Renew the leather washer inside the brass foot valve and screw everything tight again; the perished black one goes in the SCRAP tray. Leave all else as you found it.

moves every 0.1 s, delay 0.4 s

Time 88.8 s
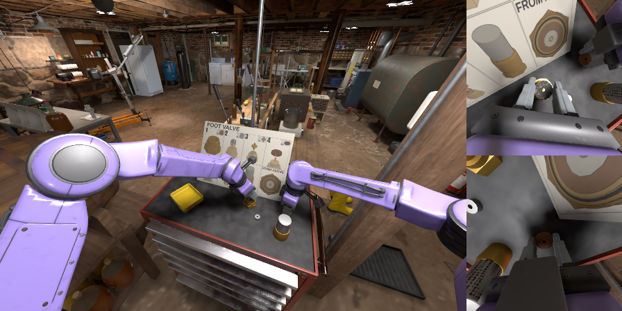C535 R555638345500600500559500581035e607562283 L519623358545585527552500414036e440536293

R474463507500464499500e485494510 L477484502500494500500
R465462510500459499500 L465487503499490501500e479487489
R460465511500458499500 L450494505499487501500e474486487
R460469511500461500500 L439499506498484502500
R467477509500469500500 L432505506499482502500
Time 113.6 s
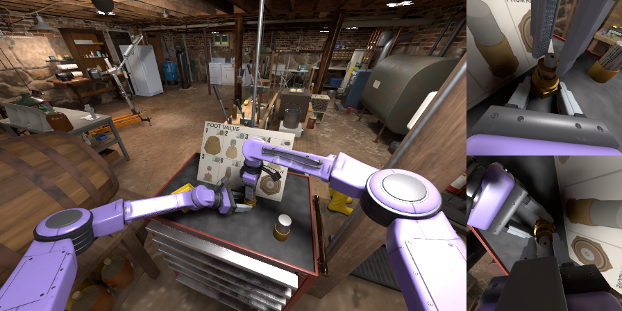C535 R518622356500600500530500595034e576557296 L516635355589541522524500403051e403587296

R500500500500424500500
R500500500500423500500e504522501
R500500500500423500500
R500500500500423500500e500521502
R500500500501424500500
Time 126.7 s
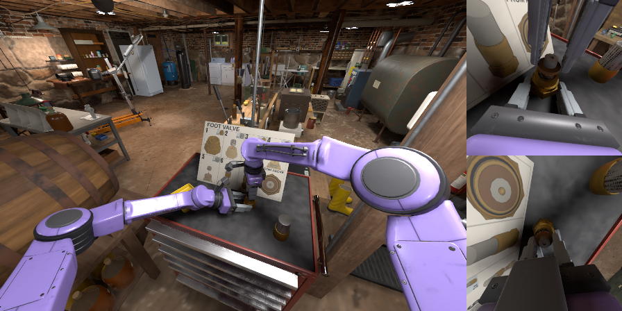C535 R518622356500600500517500401034e562539290 L516635356588541522524500403051e403587296

R500500500500424500500e517519508
R500500500500424500500
R500500500500424500500e515521507
R500500500500424500500
R500500500500424500500e512520506
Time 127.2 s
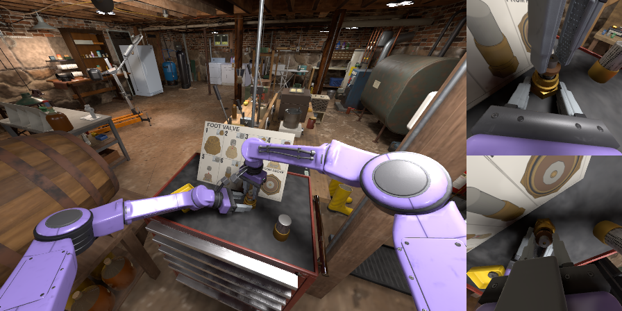C535 R518622356500600500589500453034e569545293 L516635355588541522524500403051e403587296

R500500500500424499500
R500500500500424499500e510522506
R500500500500423499500
R500500500500424500500
R501500500500424500500e507520504
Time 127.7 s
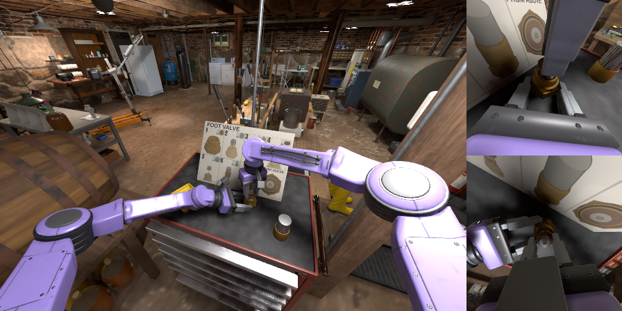C535 R518622356500600500590500543034e573551295 L516635355588541522524500403051e403587296

R500500500500424500500
R500500500500423500500e505523504
R500500500500424500500
R500500500500424500500e505522502
R500500500500424500500
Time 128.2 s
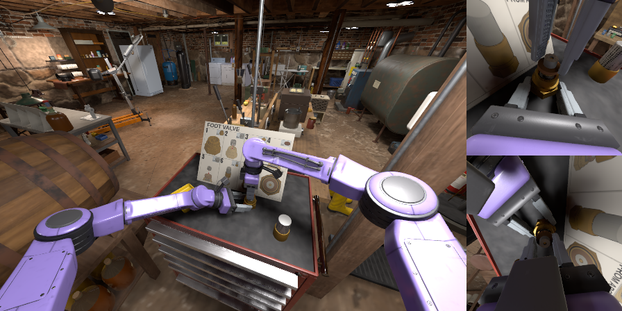C535 R518622356500600500500500600034e577561297 L516635355588541522524500403051e403587296

R500500500500423500500e502521502
R500500500500423500500
R500501500500424500500e501520501
R500501500500424500500
R500501500500424500500e500521501
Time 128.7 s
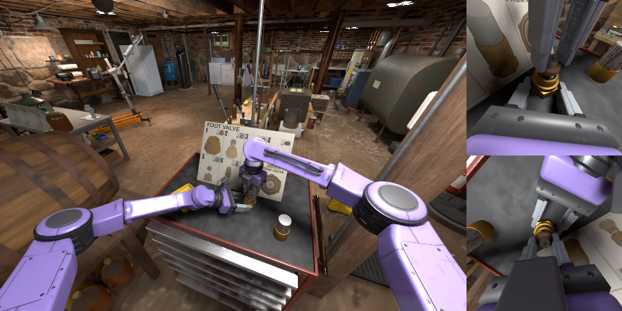C535 R518622356500600500420500560034e578567298 L516635355588541522524500403051e403587296

R500500500500424500500
R500500500500424500500e498520500
R500500500500436500500
R500500500500457500500
hold
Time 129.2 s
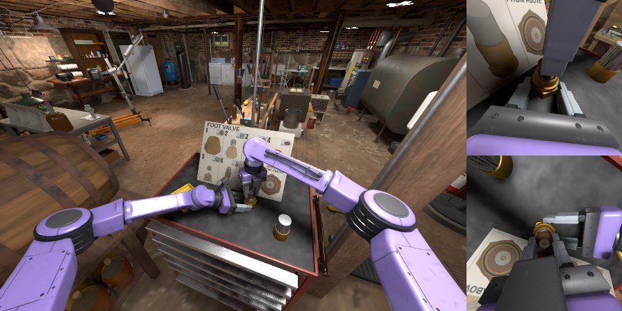C535 R518622356500600500407500463034e578574298 L516635356588541522524500403051e403587296

hold
R500500500500499500466
hold
hold
hold
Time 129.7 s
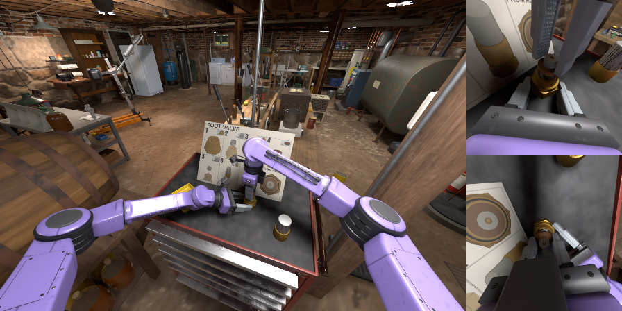C535 R518622356500600500460500409034e578580298 L516635356588541522524500403051e403587296

R500500500500512500500
R500500500500533500500e501495500
R500500500500553500500
R500501499500566500500
R500501499500571500500e503483499
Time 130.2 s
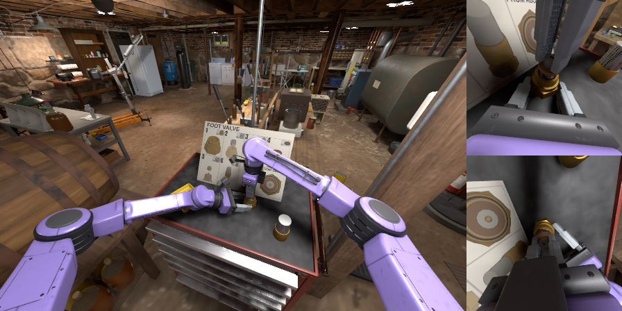C535 R518622356500600500459500409020e578580298 L516635356588541522524500403051e403587296

R500501499500573500500
R500501499500573500500e501485499
R500501499500574500500
R500501499500574500500e498484500
R500501499500574500500
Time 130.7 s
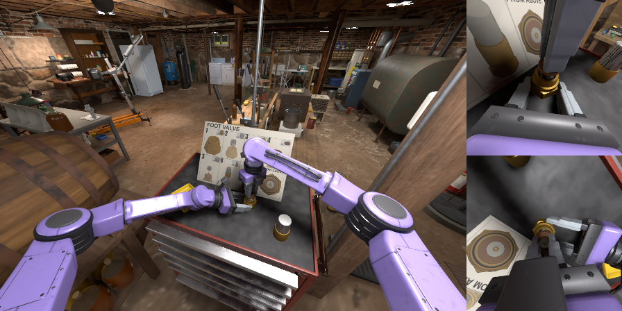C535 R518622356500600500409500458020e578575298 L516635356589541522524500403051e403587296

R500501499499573500500
R500501499499573500500e497482498
R500501499499573500500
R500501499500574500500e496483498
R500501499500574500500
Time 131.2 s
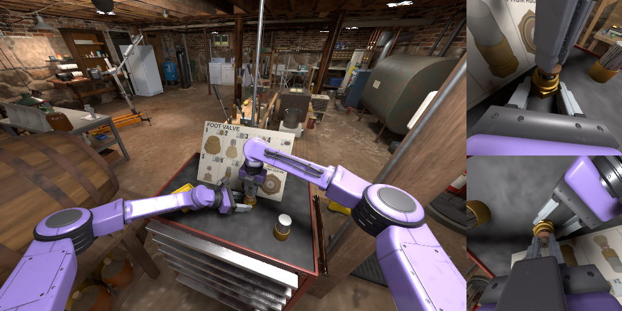C535 R518622356500600501421499561020e579567298 L516635355589541522524500403051e403587296

R500501499500574500500e494482497
R500501499499573500500
R500501499499573500500e492484497
R500501499499573500500
R500501499500574500500
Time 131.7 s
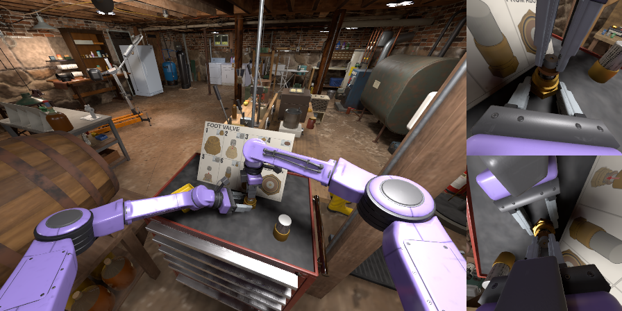C535 R518623356500600501498499600020e578561297 L516635355589541522524500403051e403587296

R500501499500574500500e490481495
R500501499500574500500
R500501499500574501500
R500501499500574501500e487482494
R500501499500573501500
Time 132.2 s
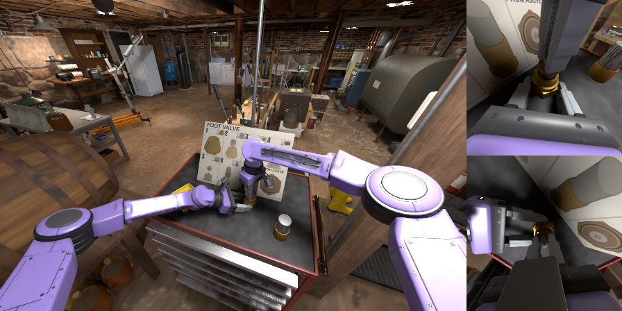C535 R518622356500600501582500557020e574554295 L516635355589541522524500403051e403587296

R500501499499573500500
R500501499499573500500e483484494
R500501499500574500500
R500501499500562500500
R500501499500541500500
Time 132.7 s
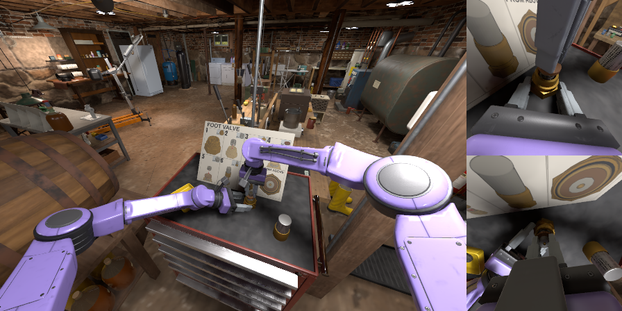C535 R518622356500600501593500463020e570546293 L516635355589541522524500403051e403587296

hold
hold
hold
hold
R500501500500500500516
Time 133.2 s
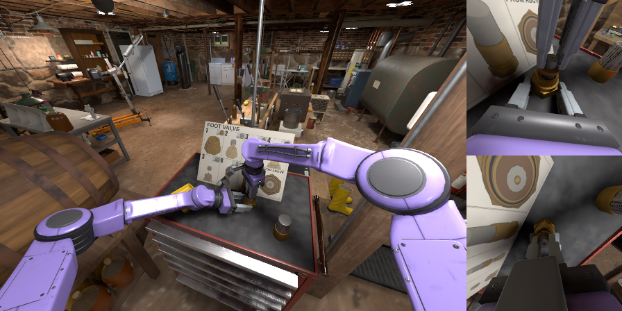C535 R518623356500600501536501407020e563540291 L516635355589541522524500403051e403587296

hold
hold
hold
R499499500500499500500
R500496499500497500500
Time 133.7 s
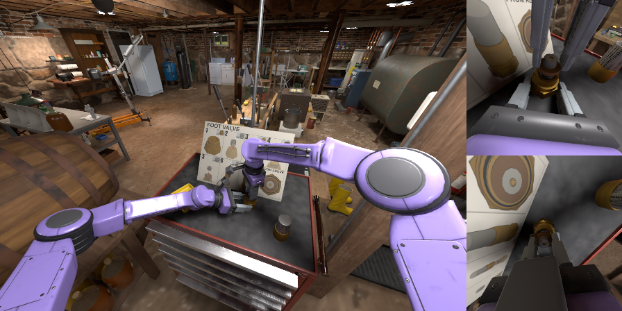C535 R518623356500600501532501405036e563540290 L516635356589541522524500403051e403587296

R501492498500493500534
R505484493500484500500e513495497
R510478486500474500500e523490492
R519472475499462500500e537485485
R527470465499452499500e548482479
R535472455500444499500e560484473
R540478448500439499500e567491469
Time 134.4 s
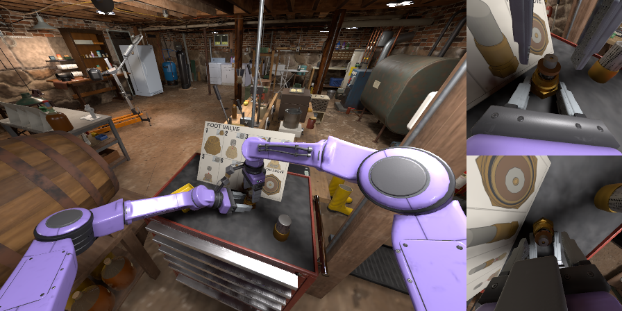C535 R518621355500600501538501407070e564539290 L516635355589541522524500403051e403587296

R542488445500437500500e570500468
R542497445499438500500e567510469
R537505452499443499500e558516473
R530509460499451499500e546518478
R520511473499464499500e531517487
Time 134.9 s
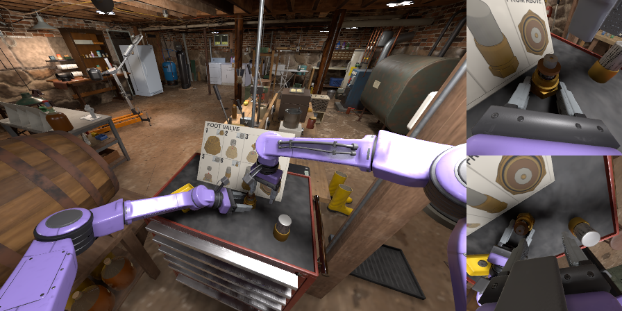C535 R528610342500600501585501447070e583533282 L516635355589541522524500403051e403587296

R512510483499475499500
hold
hold
hold
hold
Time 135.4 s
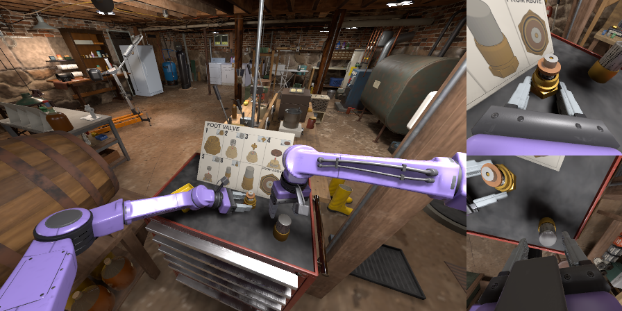C535 R542612324500600501598500520070e606539271 L516635356588541522524500403051e403587296

hold
R500502500
R500504500500500500494
R500509500
R500513500
R500519500
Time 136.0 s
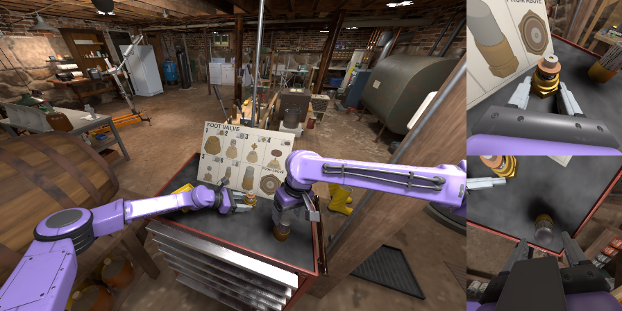C535 R543613322500600500596500528070e607540271 L516635356589541522524500403051e403587296

R500522500
R500523500
R500521500
R500516501
R500512500
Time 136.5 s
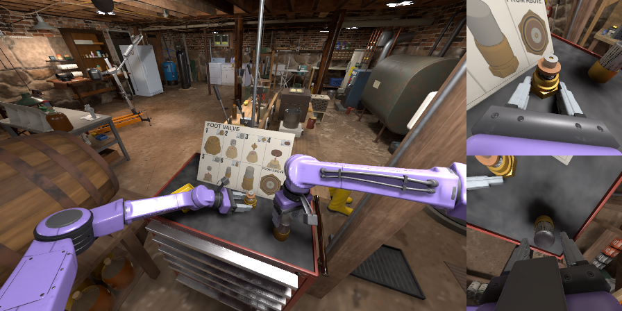C535 R543618323500600500596500528064e607541272 L516635356589541522524500403051e403587296

Re501506503
hold
hold
hold
hold
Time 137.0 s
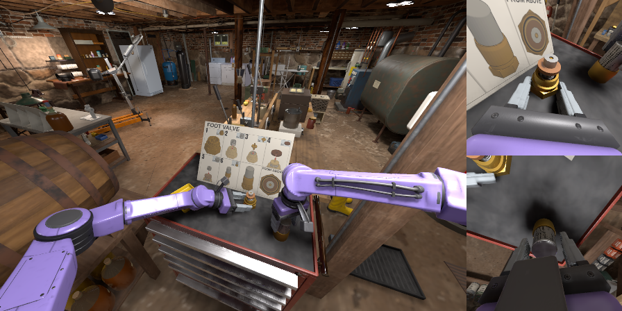C535 R543625323500600500596500528064e606543274 L516635356589541522524500403051e403587296

R500500500500500500460
R500500500500500500460
R500500500500500500460
R500500500500500500490
R500500500500500500490
